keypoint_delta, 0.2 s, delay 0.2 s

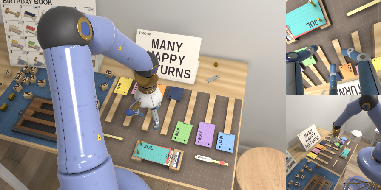R -34 822 564, -1 100 0, -35 0 93, 62, tips 0 -54 146, 27 16 147, -28 16 147. Base. Camera 896, -6 78 62, 100 7 0

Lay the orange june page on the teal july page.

R504502565540501525461501477t500499500i500500499m500500500 B500500500
